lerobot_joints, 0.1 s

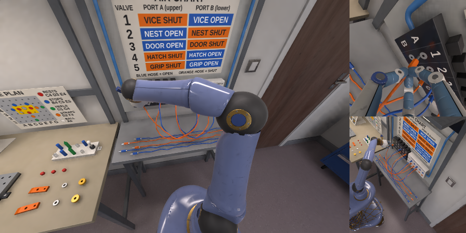R joints -149 -21 -101 98 -67 53 130, 585 221 259, 75 3 -66, 37 -85 38, 2, tips 0 -7 146, 7 5 147, -8 7 147. Torso joints 425. Base. Head -10 41. Camera 23 136 617, 74 -13 -66, -18 -98 0
{"j1.pos": -149.3, "j2.pos": -21.1, "j3.pos": -100.8, "j4.pos": 98.1, "j5.pos": -67.0, "j6.pos": 52.7, "j7.pos": 129.8, "grip.pos": 1, "thumb_x.pos": 0.0, "thumb_y.pos": -7.2, "thumb_z.pos": 146.5, "index_x.pos": 7.4, "index_y.pos": 4.9, "index_z.pos": 146.7, "middle_x.pos": -8.1, "middle_y.pos": 6.8, "middle_z.pos": 147.2, "t1.pos": 424.5, "forward.pos": 0.0, "left.pos": 0.0, "turn_left.pos": 0.0, "pan.pos": -10.1, "tilt.pos": 41.1}

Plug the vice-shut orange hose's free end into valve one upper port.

{"j1.pos": -151.4, "j2.pos": -21.7, "j3.pos": -102.5, "j4.pos": 96.9, "j5.pos": -68.2, "j6.pos": 53.6, "j7.pos": 130.8, "grip.pos": 0, "thumb_x.pos": 0.0, "thumb_y.pos": 3.2, "thumb_z.pos": 140.7, "index_x.pos": 7.4, "index_y.pos": 4.3, "index_z.pos": 146.7, "middle_x.pos": 5.4, "middle_y.pos": -3.3, "middle_z.pos": 138.3, "t1.pos": 424.5, "forward.pos": 0.0, "left.pos": 0.0, "turn_left.pos": 0.0, "pan.pos": -10.1, "tilt.pos": 41.1}
